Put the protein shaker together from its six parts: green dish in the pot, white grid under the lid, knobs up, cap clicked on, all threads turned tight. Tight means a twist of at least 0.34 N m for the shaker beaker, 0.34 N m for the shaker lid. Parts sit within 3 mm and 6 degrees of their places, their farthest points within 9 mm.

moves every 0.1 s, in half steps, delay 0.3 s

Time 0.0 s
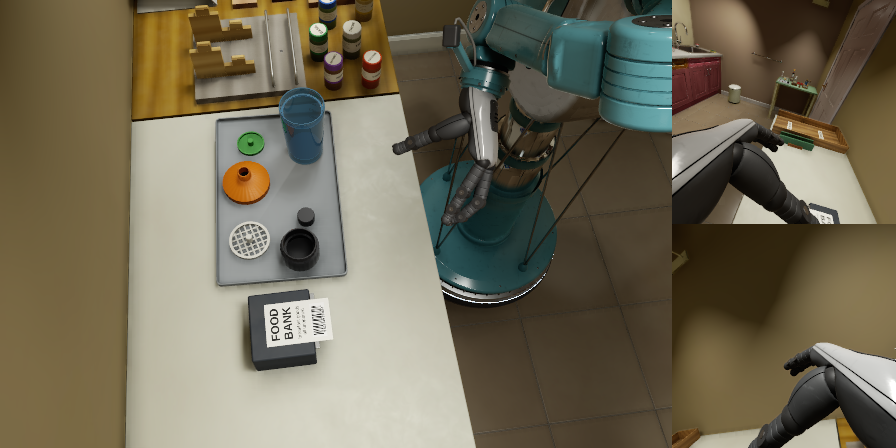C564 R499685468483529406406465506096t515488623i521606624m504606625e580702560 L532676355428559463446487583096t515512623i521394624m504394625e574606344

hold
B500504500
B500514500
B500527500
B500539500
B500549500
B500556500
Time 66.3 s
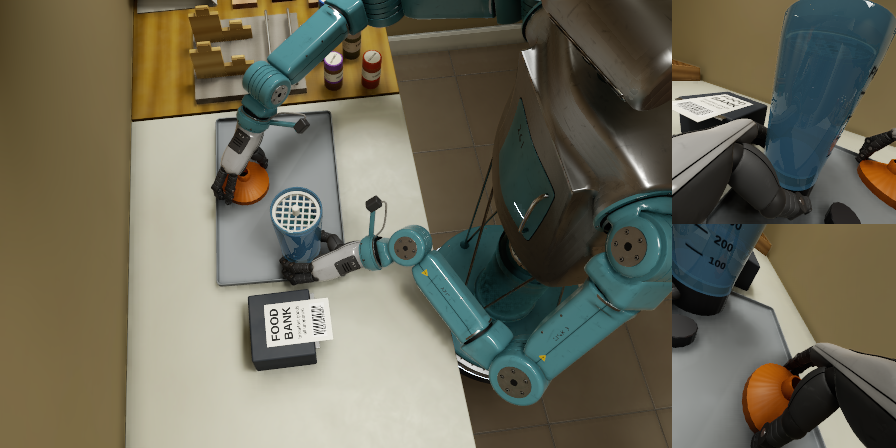C564 R456771411500600499434500425090t515497624i522602625m504601625e523712478 L486769371438557553567503574066t516493624i522413625m505411625e580755311

R500468500500498500500e495478504
R501444497500490500500e495472504
R501424497500480500500e493468503
R504404494500472500500e490460498
R506396490500468500500e489456492
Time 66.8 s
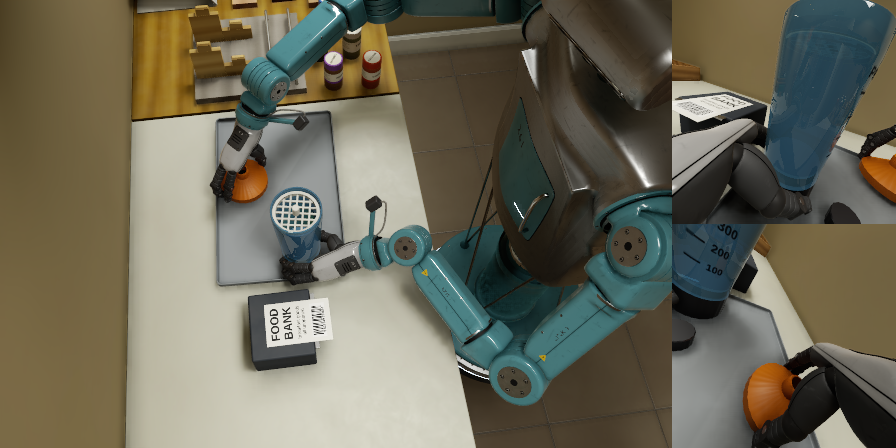C564 R456766411500600500435500424089t515497624i521602625m504601625e522708479 L486769371438557553567503574066t516493624i522413625m505411625e580755311

R510390484500468500500
R515392480501468497500
R518394473501466497500
R522398467500466500500
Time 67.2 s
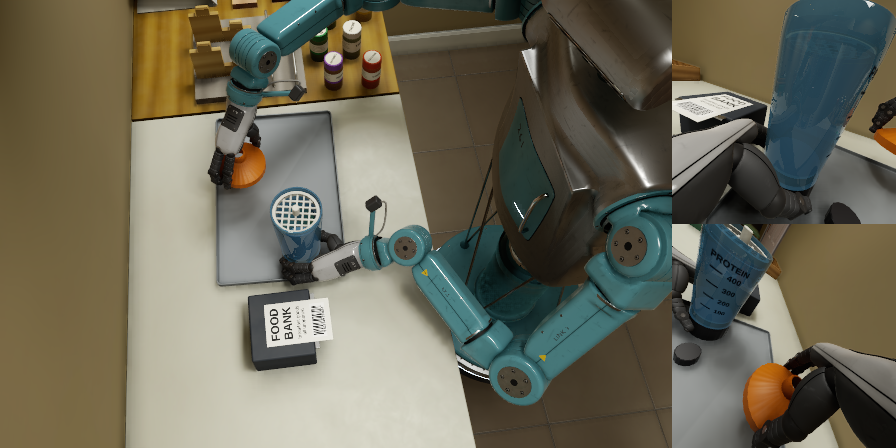C564 R457746409499600499452499412089t515497624i521602625m504601625e520699478 L486769371438557553567503574066t516493624i522413625m505411625e580755311

R528402460500468500500
R533408453500468500500
R542418444500468500500e495450447
R547430436500468500500e500454445
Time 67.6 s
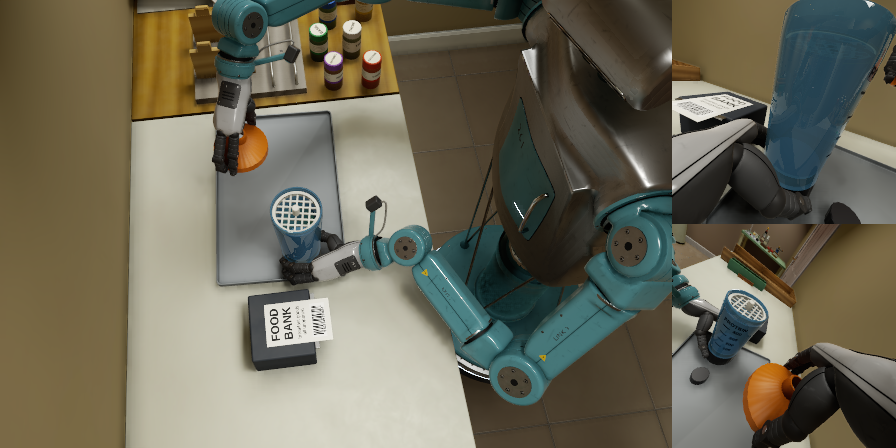C564 R461723403500600500475500403089t515497624i521602625m504601625e518689469 L486769371438557553567503574066t516493624i522413625m505411625e580755311

R551452431502470499500
R552476428502472499500
R552504428500474500500
R550528432499474498500
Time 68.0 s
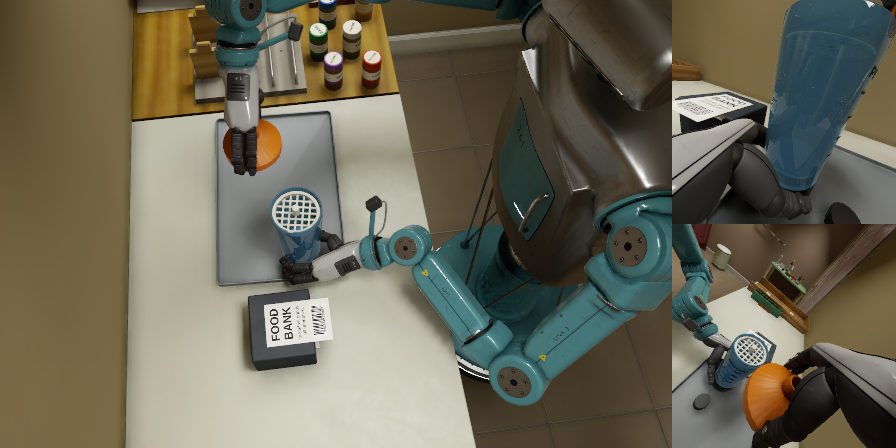C564 R470707391500600500499500400089t515497624i521602625m504601625e518680458 L486769371438557553567503574066t516493624i522413625m505411625e580755311

R541552443499472498500
R532564456500474500500
R520560473500480500500
R509546487498486501500
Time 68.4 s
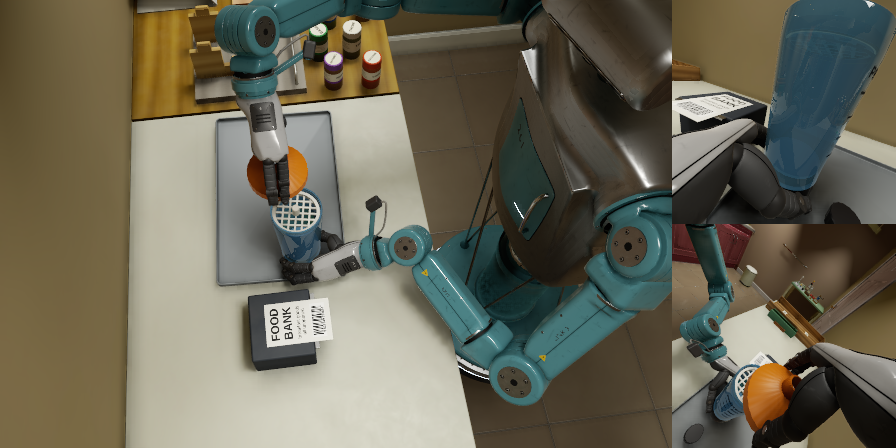C564 R481709376500600500519500402089t515497624i521602625m504601625e518683448 L486769371438557553567503574066t516493624i522413625m505411625e580755311

R503526496
hold
hold
hold
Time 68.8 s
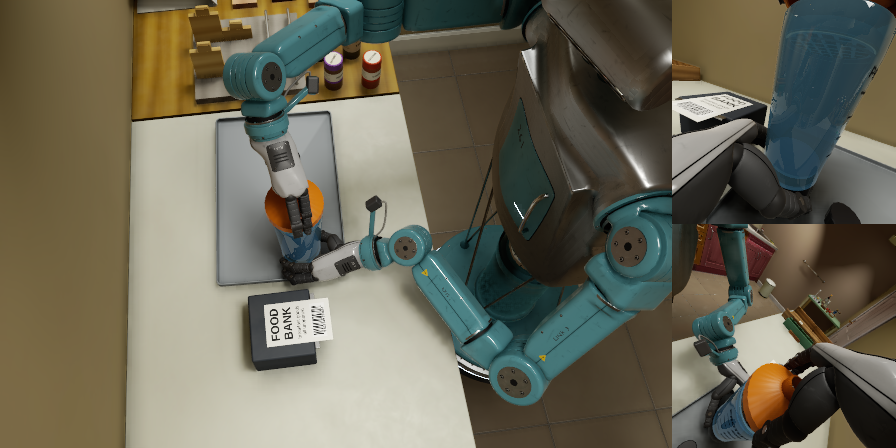C564 R485720371500600500532500405089t515497624i521602625m504601625e518689445 L486769371438557553567503574066t516493624i522413625m505411625e580755311

hold
R499502503 Lt502456490m500515497
R498506505
R500512504e498502505
R499518503e498504505
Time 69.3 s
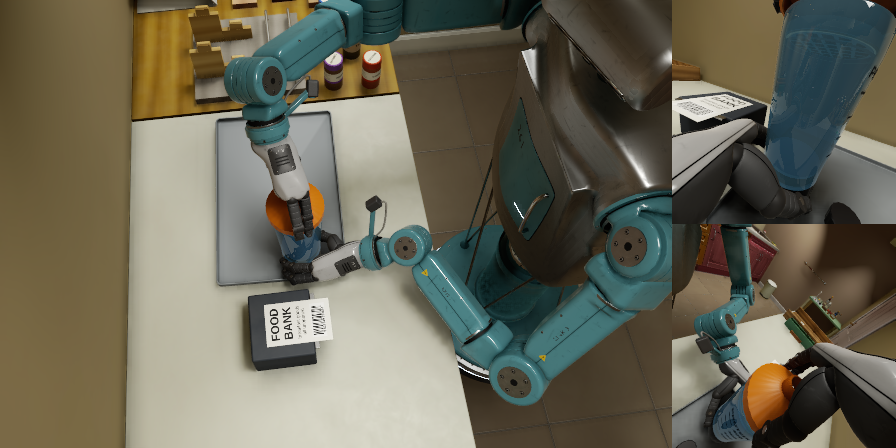C564 R485721371500600500532500405089t515497624i521602625m504601625e518689446 L486769371438557553567503574066t516493624i522413625m505411625e580755311

R500520500e497504504
R499518498e498508501
R498510501t503546495i498468502
R498508501502500499500
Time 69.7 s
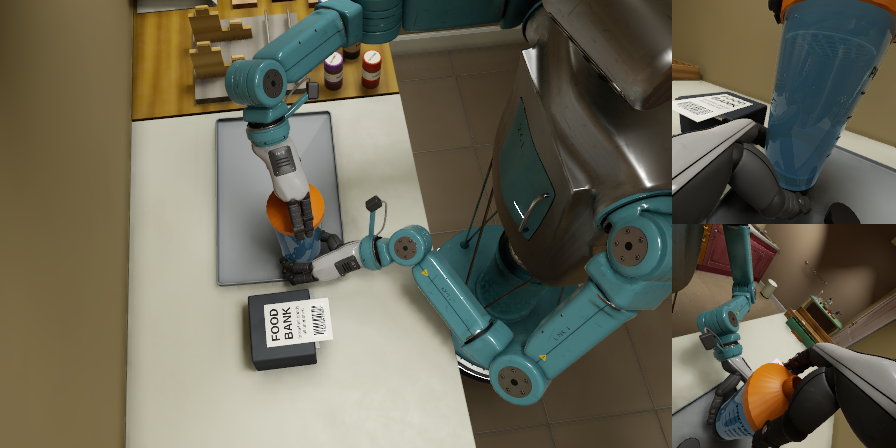C564 R485724372500600500532500405089t515497624i521602625m504601625e518690447 L486769371438557554567503574066t516493624i521413625m505411625e580755311

hold
hold
R498508501500544500500
R499508503502586499500
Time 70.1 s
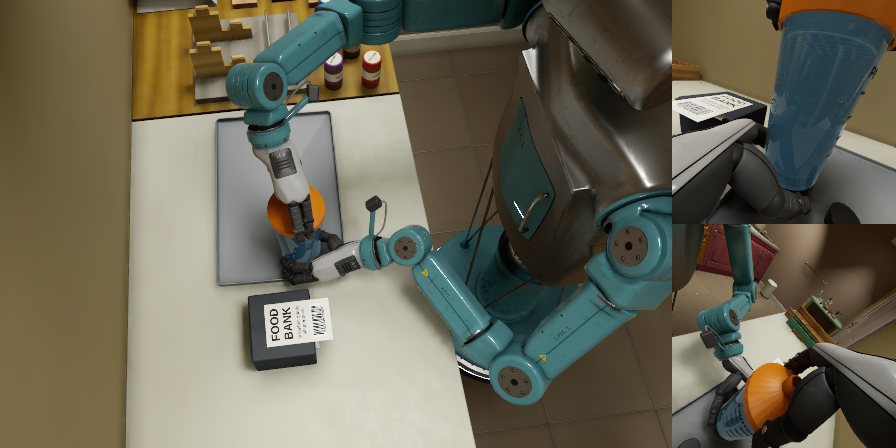C564 R485724371500600500532500405089t515497624i521602625m504601625e518691447 L486769371438557554567503574066t516493624i521413625m505411625e580755311

R500508504500600500500
R500508500500600500500e502468550
R500508500502598499500e503468525
R500506500502598499500e502472495
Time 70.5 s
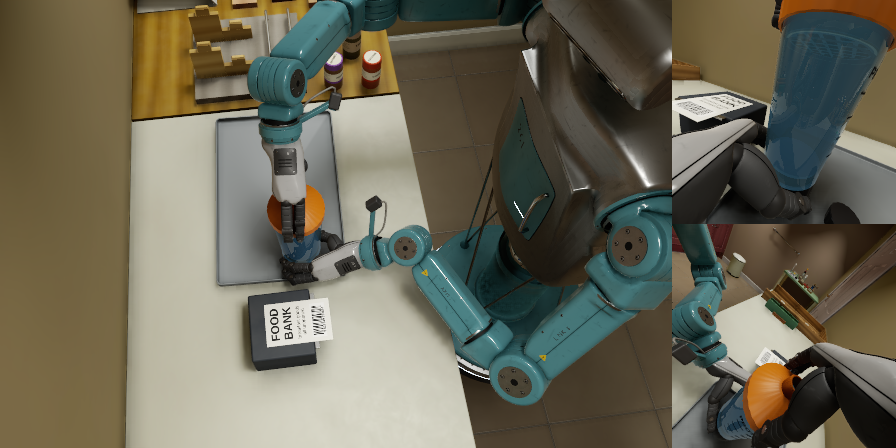C564 R485724372500600500485500401089t516497624i521602625m504601625e517690459 L486768371438557554567503574066t516493624i521413625m505411625e580755311

R499506498500600500500 L500504500
R499506498500604500500
R499506498500606500500
R496504497502608499500e511480411
